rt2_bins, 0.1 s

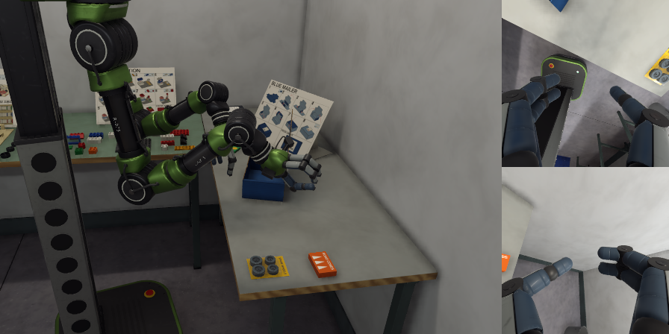R 510 -533 1123, 68 -68 -28, -13 -49 86, 32, tips 0 -25 130, 12 24 131, -12 24 130. L 397 -154 1007, -1 0 -100, 15 -99 0, 71, tips 0 45 145, 12 -44 146, -12 -44 146. Base. Camera 8 -1263 1613, 36 81 -46, 92 -39 4

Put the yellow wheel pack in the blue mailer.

0 129 127 127 128 128 128 190 128 128 128 128 128 128 128 128 128 129 127 127 128 128 128 110 128 128 128 128 128 128 128 128 128 141 116 119
